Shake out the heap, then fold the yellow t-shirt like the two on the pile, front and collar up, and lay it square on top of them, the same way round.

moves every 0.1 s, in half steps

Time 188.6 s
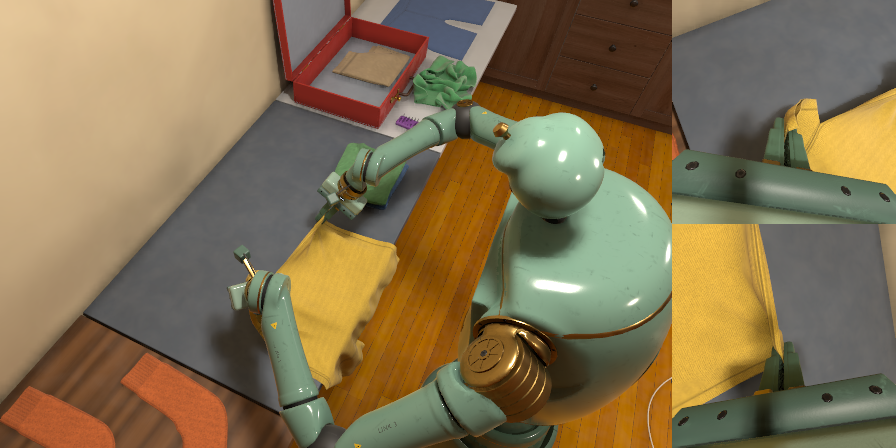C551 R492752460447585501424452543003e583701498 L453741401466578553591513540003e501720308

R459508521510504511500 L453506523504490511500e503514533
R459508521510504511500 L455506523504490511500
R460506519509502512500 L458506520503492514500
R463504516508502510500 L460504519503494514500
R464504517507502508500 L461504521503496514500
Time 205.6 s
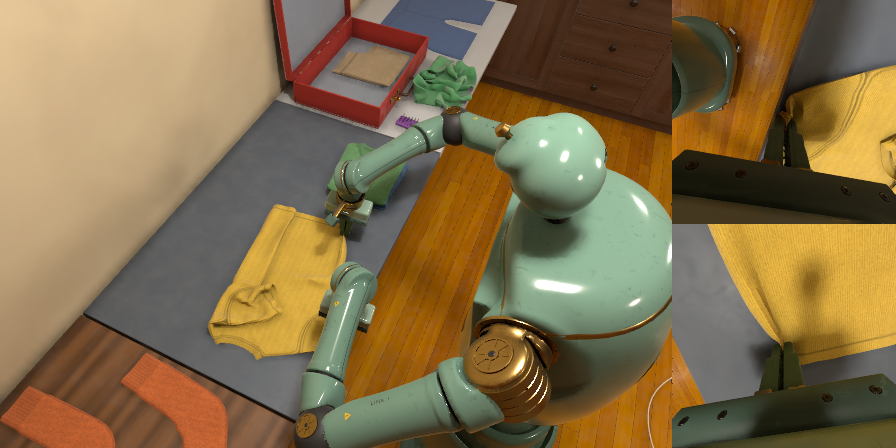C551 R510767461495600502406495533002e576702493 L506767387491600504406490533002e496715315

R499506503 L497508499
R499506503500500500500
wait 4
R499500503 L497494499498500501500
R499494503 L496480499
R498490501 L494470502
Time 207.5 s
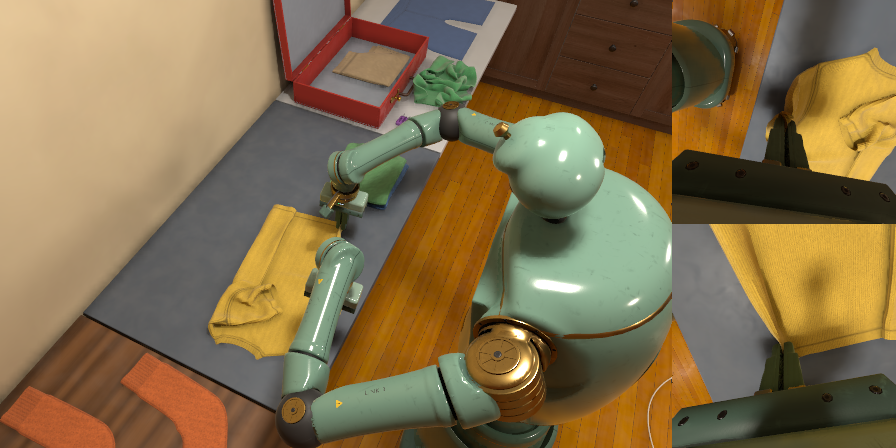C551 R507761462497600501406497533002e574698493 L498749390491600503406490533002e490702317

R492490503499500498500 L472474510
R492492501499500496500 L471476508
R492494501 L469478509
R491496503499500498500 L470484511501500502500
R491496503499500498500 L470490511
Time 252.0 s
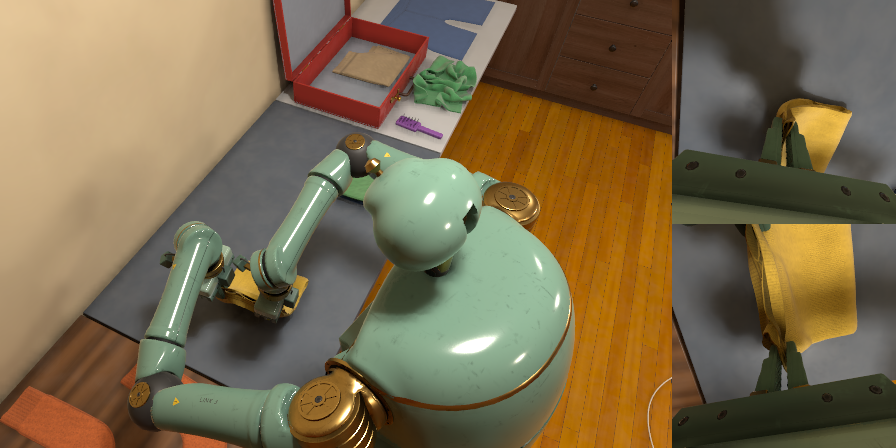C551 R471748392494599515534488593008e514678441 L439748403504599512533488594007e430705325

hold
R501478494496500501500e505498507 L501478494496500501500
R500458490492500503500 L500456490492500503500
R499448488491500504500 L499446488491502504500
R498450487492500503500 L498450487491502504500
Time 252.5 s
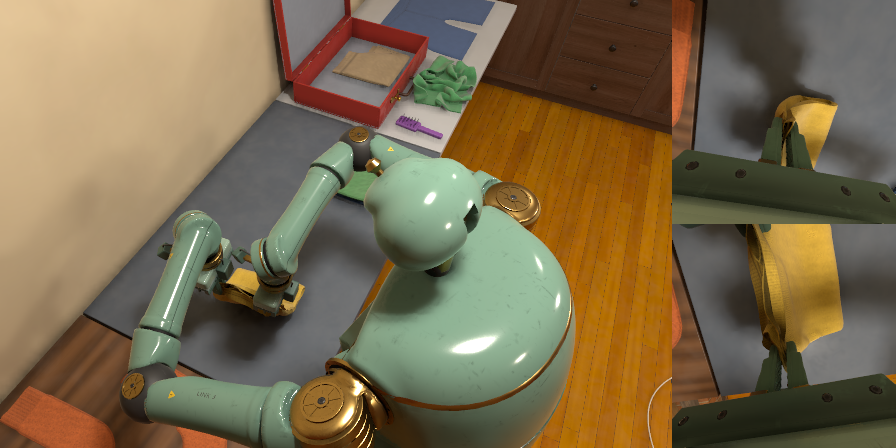C551 R470740390492599510534493594008e515675443 L438740401502600507534493594007e429699326

R497452485492500503500 L498450487492500503500
R499454484492500503500 L497454485492500503500
R500456483492500503500 L499456484491502501500
R499460481491500501500 L498458482489502502500
R498462479491500501500 L496460481491502504500
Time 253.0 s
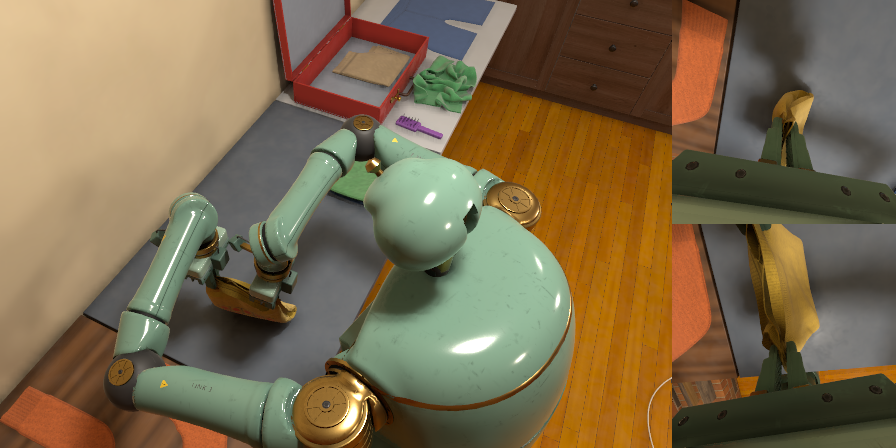C551 R469728385490599503534501594008e516668443 L438728397500600499534501594007e426687327

R498462479492500503500 L498462479492500503500
R499464477492500503500 L498464479494500502500
R497464475494500502500 L497464478492502503500
R496466473494500502500e496488491 L497466475492502503500
R496468473492500503500e496492491 L496468473492500503500
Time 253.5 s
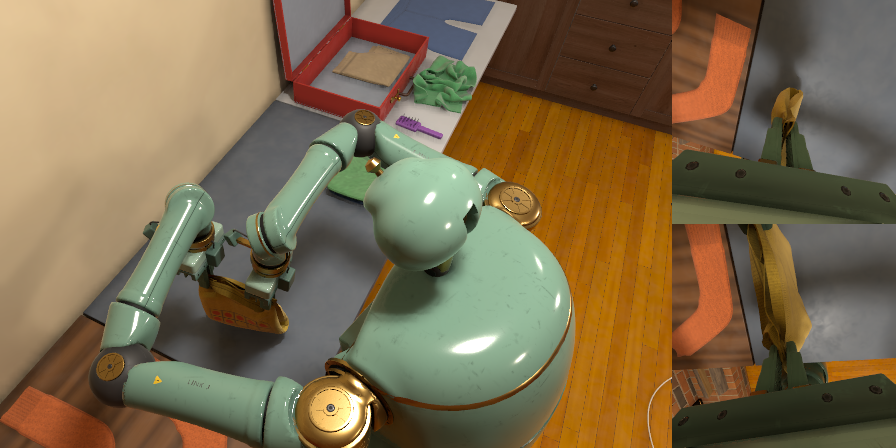C551 R468719379488599497534507594008e515664441 L437719391497600493535507593007e425678325

R497470471492500503500e494492487 L495470472491500501500
R497472471494500502500e493488486 L497470471491500501500
R496474469494500502500e491490484 L496472469492502503500
R496476469492500503500e493492486 L495476472494502502500
R498484479e497500495 L498484482496500501500
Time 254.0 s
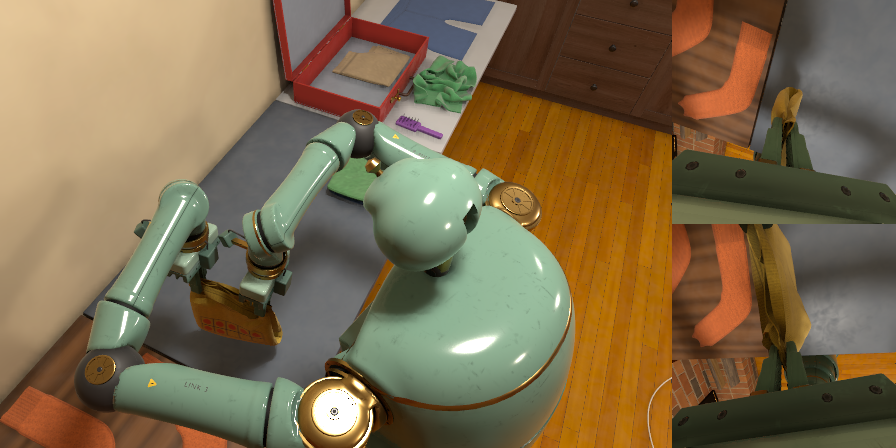C551 R467712371486599491534514593008e513661438 L436712383495599488536513592007e424670321

Re499500498 L500494493
L502500499498500501500
hold
hold
hold
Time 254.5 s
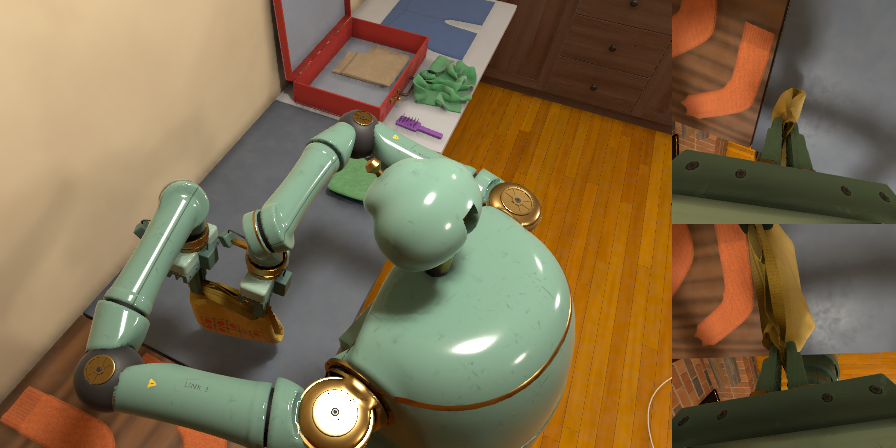C551 R467712371486598491534514593008e513661438 L436712383495599487536514592007e424669320

hold
hold
hold
hold
hold
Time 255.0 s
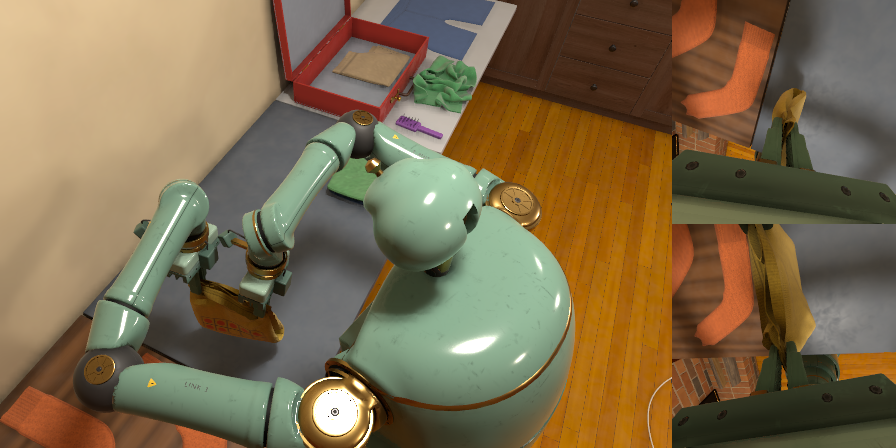C551 R467712371486598491534514593008e513661438 L436712383495599487536514592007e424669320

hold
B501496500
B502489500
B503480500
B505471500
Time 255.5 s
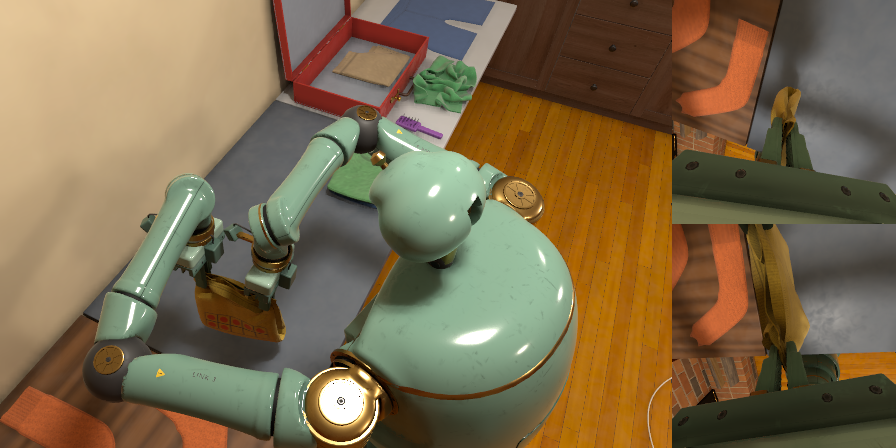C551 R470712376486599491534514593008e515661441 L439712388495599487536514592007e426669324

B506463500
B507456500
B508449500
B510444500
B511439500
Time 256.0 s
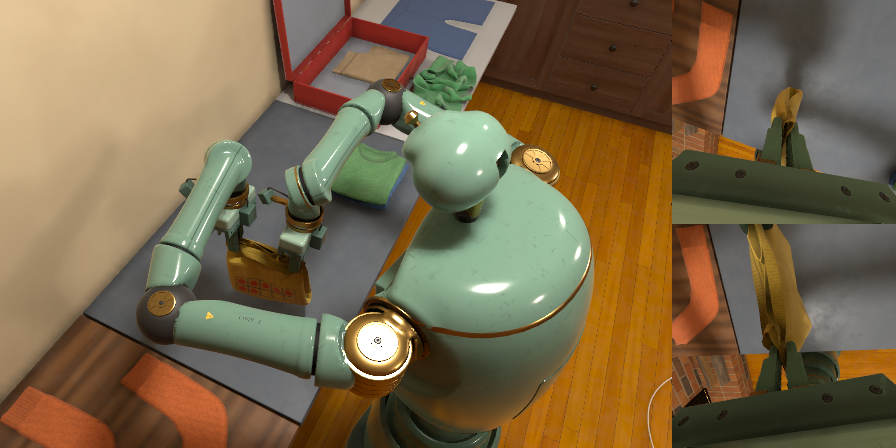C551 R484712399485598491534514593008e528661463 L452712411495599487536514592007e439669345

B511434500
B511431500
B512429500
B512428500
B511430499
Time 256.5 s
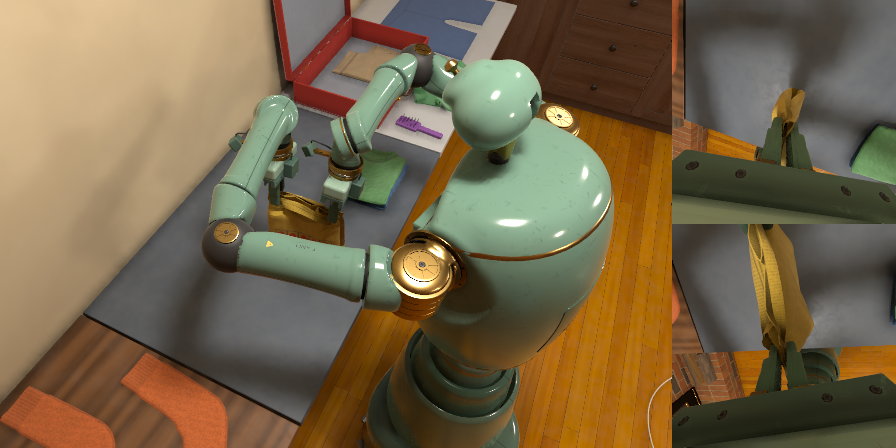C551 R503712431485598490534514593008e547661494 L472712443495599487536514592007e458669377

B511431499
B512433500
B511437500
B510441500
B509447500
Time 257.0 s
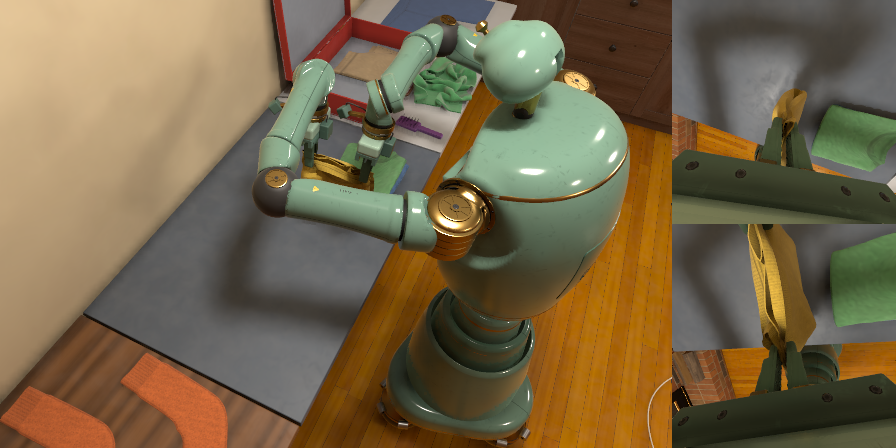C551 R521712461485598490534514593008e565661524 L489712473495599487536514592007e476669407

B508453500
B506460500
B505467500
B504476500
B503484500
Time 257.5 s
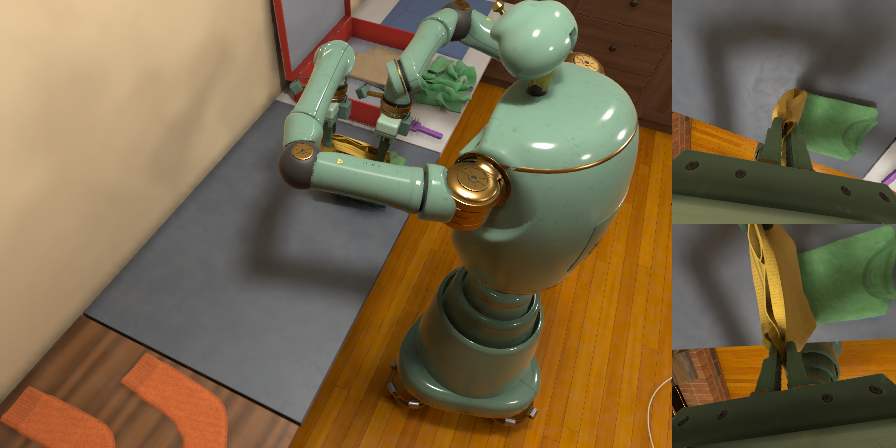C551 R530712476485598490534514593008e576661542 L499712488495599487536514592007e487669424

hold
hold
hold
hold
hold
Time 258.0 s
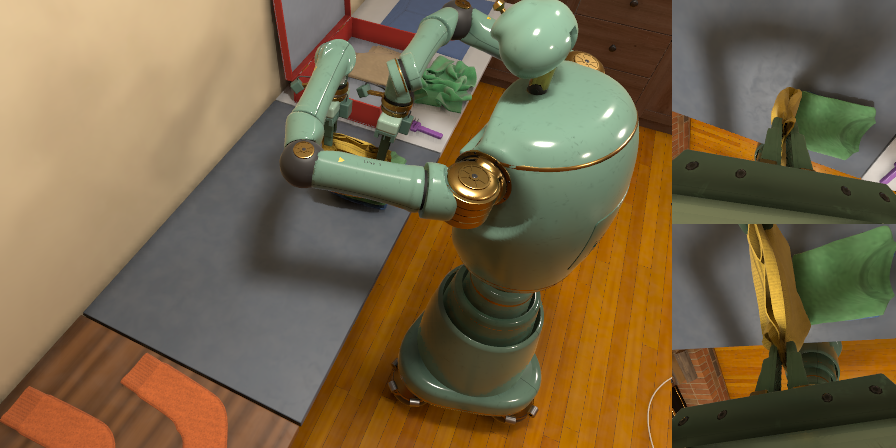C551 R531712477485598490534514593008e577661543 L499712489495599487536514592007e487669426

hold
hold
hold
hold
hold
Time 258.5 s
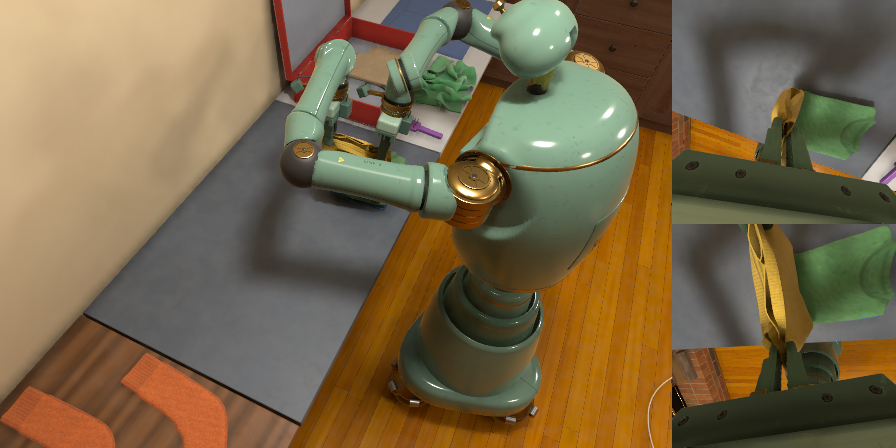C551 R530712477485598491534514593008e577661543 L499712489495599487536514592007e487669426

hold
hold
hold
hold
hold
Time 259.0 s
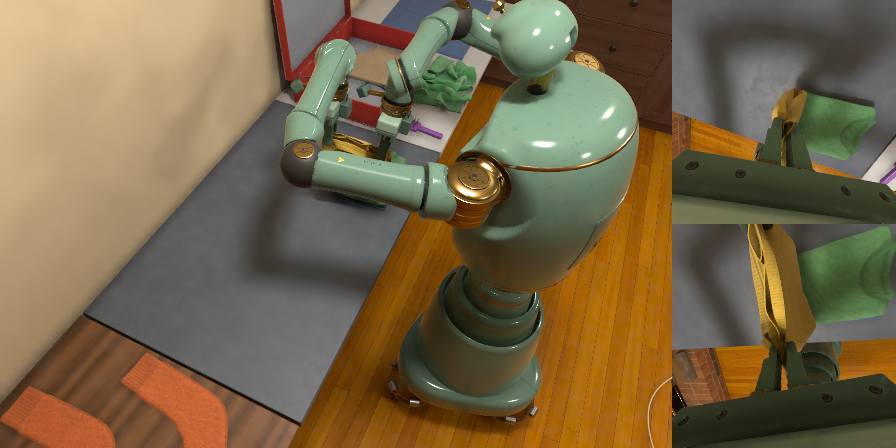C551 R530712477486598491534514593008e577661543 L499712489495599487536514592007e487669426

hold
hold
hold
hold
hold
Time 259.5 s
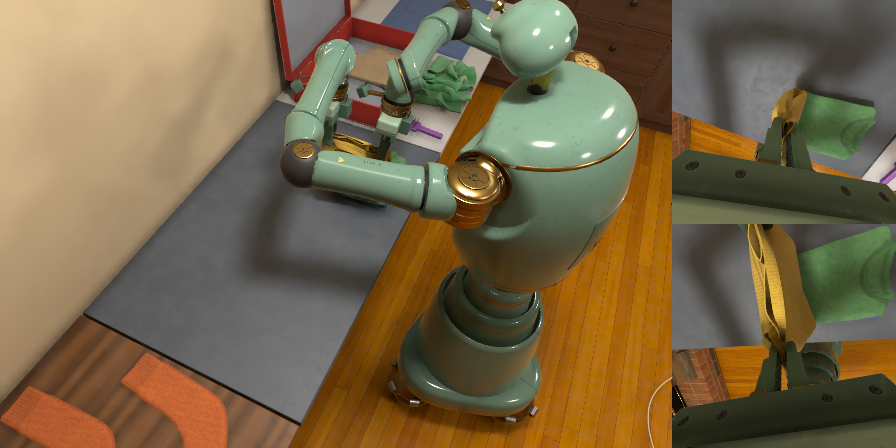C551 R530712477486598491534514593008e577661543 L499712489495599487536514592007e487669426

hold
hold
hold
hold
R499508491494500502500 L502508496494500502500
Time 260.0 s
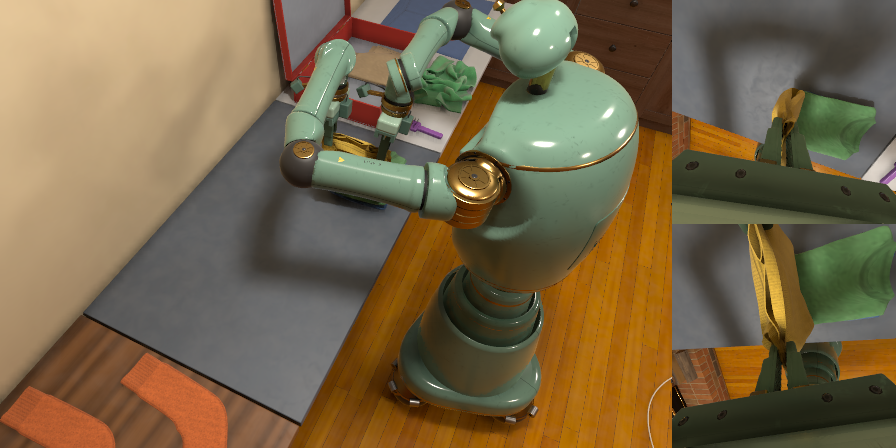C551 R530712476485598490534514593008e577661543 L499712488495599487536514592007e487669426

R498516482489498505500 L502516492489500505500
R499520481487498506500 L502518492487500506500
R500518486486498505500 L503518493486500505500
R502516489486498505500 L502516496486500505500
R503516493486498505500 L501516497487500506500
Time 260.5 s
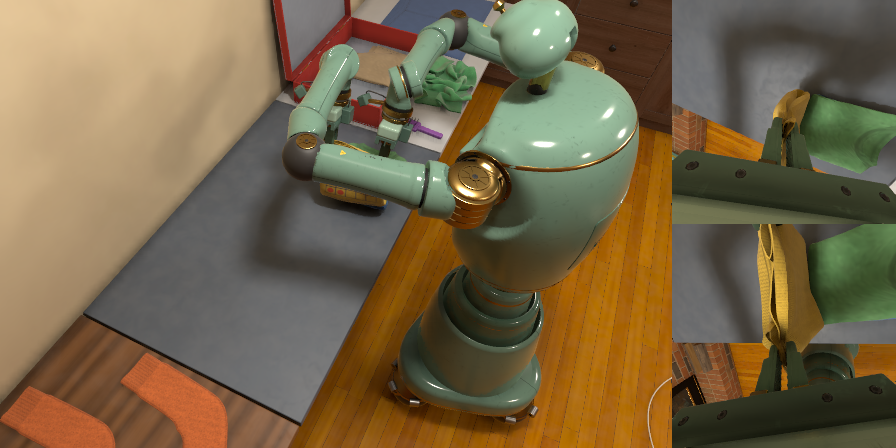C551 R530717473481596479532527591008e577669546 L499718487491596475535527590007e488668430

R502516496487498506500 L502516499487500506500e507484522
R502516499489500505500 L502516499486500505500e509482523
R505514507492500503500 L503512505491500504500
R507512514 L506512513
R510510522 L510512522
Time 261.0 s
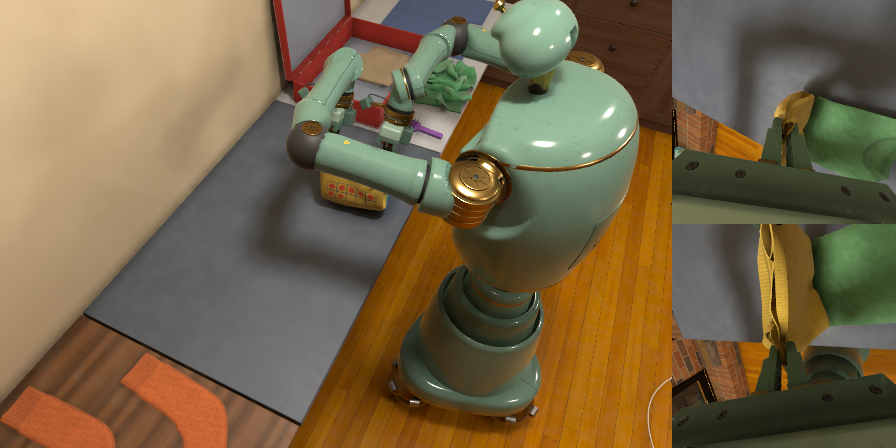C551 R531721475479594472531534589008e580677550 L500722489488594468534535588007e490667435

R513510530 L513510530
R515512536 L514510534
R515512536 L514510531
R510506522 L510506518
R505502507 L505502507
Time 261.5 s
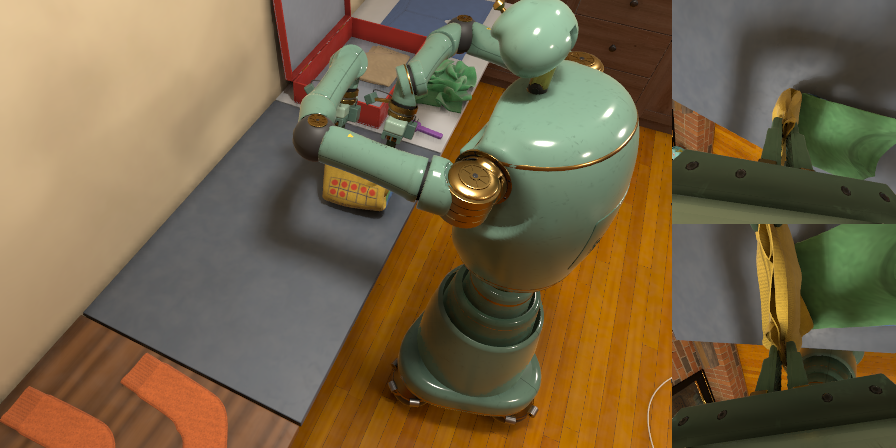C551 R534724482478594472531534589008e586679557 L503724496488594468534535588007e493669443

hold
hold
L500498500
hold
R505500507 L503500505
R510502525498500501500 L508502519498500501500
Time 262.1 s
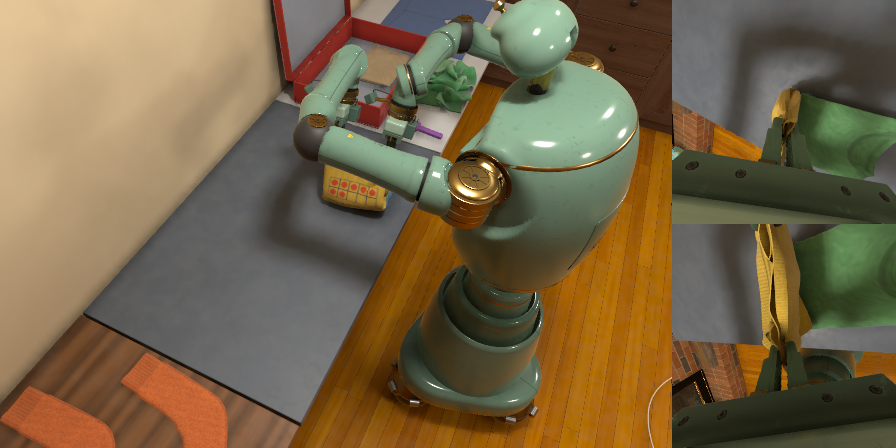C551 R534724483479594472531533589008e586679557 L503724496488594468534534588007e493669444

R514506539496500501500e533524531 L513506533
R517510542496498501500 L515510536497500502500
R516512538497498502500 L514512534497500502500
R515514536497500502500 L514514534497500502500
R515516536 L515516533
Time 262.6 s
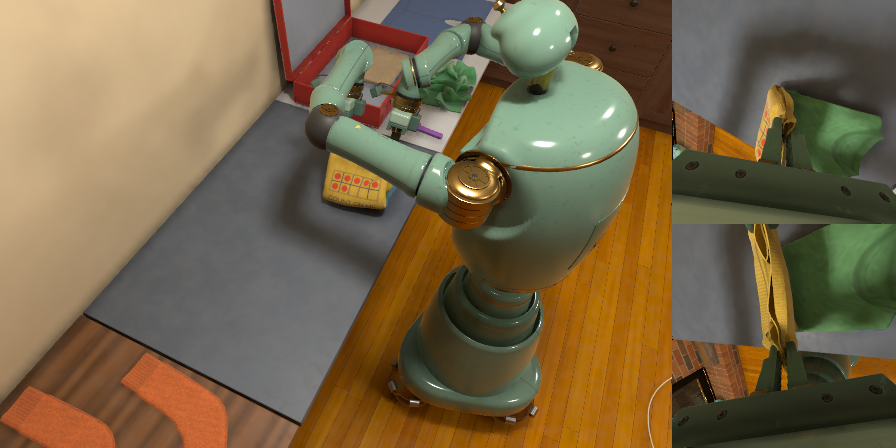C551 R538728494477592469530537588008e596685565 L507728506486593465533537587007e498670454

R515520536502500499500 L515520533500500500500
R514524534 L513522533503500498500
R513526533503500498500 L513526533
R513528530 L514528531504500499500
R513530530503500501500 L514530531
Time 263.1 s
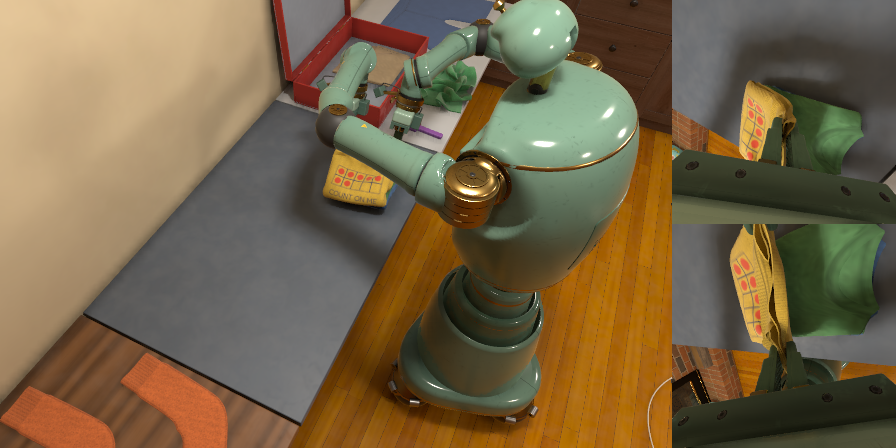C551 R542735503479593471530535589008e603689570 L510735515488594467533535587007e504677461

R513532530504500499500 L513530530504500499500
R512530528 L512530528504500499500
R511530526503502498500 L511530526504500499500
R511530526503502498500 L511530526504502499500
R510532525506500498500 L511530526506502498500
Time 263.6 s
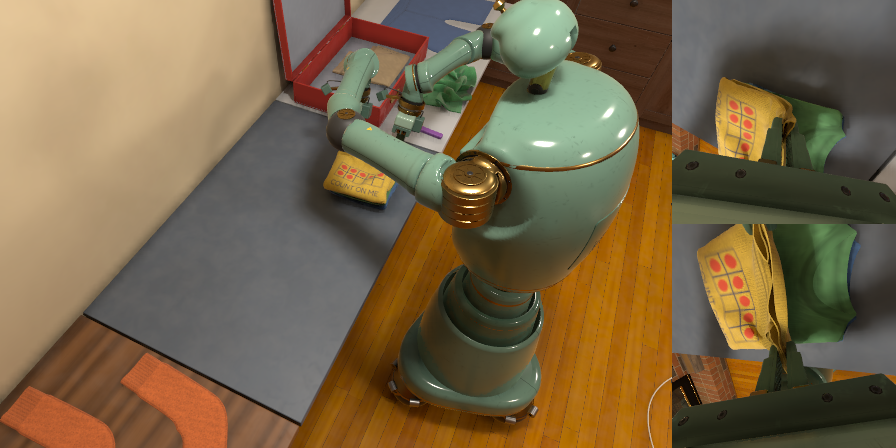C551 R545743510480594474531531590008e609693572 L513743522489595470534532588007e509684467

R509532523506500498500 L510532525506500498500
R507524517 L508526519
R506512508 L506512508
hold
hold
